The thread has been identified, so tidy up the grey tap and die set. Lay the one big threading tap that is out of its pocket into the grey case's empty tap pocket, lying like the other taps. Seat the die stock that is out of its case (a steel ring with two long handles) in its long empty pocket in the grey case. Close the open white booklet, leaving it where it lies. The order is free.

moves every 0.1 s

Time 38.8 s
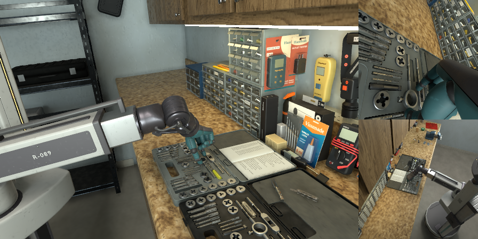C522 R507608434522597492531501595018t515521622i515574623m507534578r492530572l482531563e466562406

R501494499
R504486500t500497500i499505500m500501502r500500501l500500502
R513477507502497502500t500495500i500505500m500501503r500501503
R523473514504493504500l500501504
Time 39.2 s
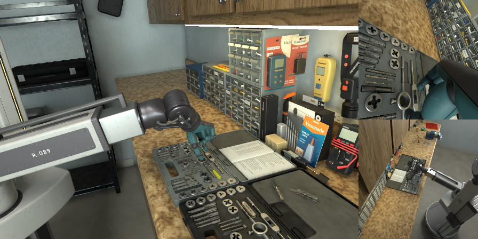C522 R509602435522597493530500595023t515518622i514578623m507534580r492530573l482531564e470557406

R535483521506490505500m499501503r500501503l500502504
R541497525507489505500m499501503r499501503l500501505
R532507519505491503500m500501503r499501503
R517511510503496501500m500501503
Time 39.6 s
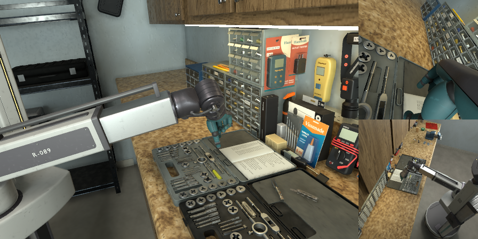C522 R524599445515599503516495599027t515516622i515580623m506535584r491531577l482532569e491555410

R506508504502499500500
Rm500501502
R500500499
hold
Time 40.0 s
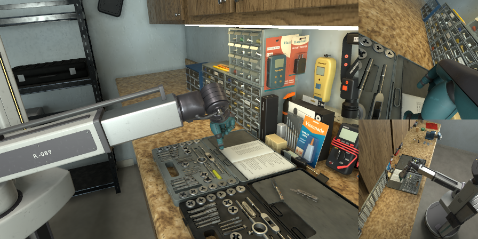C522 R525602446515599505515493599027t515516622i515580623m506536586r491532578l482532570e493557411

R500501498
R500508498
R500514499500499500500
R500514499
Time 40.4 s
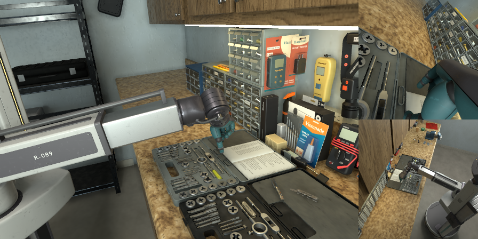C522 R525606446515599505514493599028t515516622i515580623m507536586r491532578l482532570e493560411

R501510499
R502507499
R504504500
R506502501
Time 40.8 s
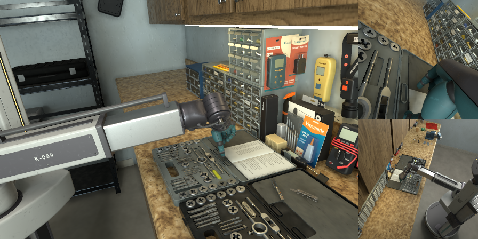C522 R526608447515599505514493599028t515516622i515580623m507536586r491532578l482532570e494563411

R507500501
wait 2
R501500499t497501500
Rt497501500
Rt496501500
R501500499t496502500
R502500499
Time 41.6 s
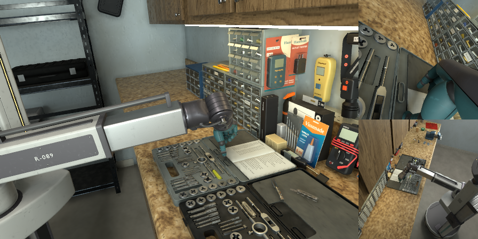C522 R528609447515599505514493599029t517515622i515580623m507536586r491532578l482532570e495563412

R502500500500500500500t496502500
R502500500499500500500
Rt495503500
R501499499499500499500
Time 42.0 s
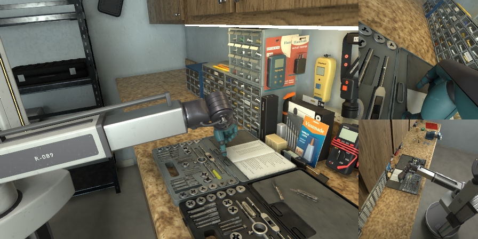C522 R528608447515599504515494599029t517514622i515580623m507536586r491532578l482532570e496563412

R501499499496499498500t494504499
R501498501492499497500
R501497502488500496500
R500496502485500495500t494504499
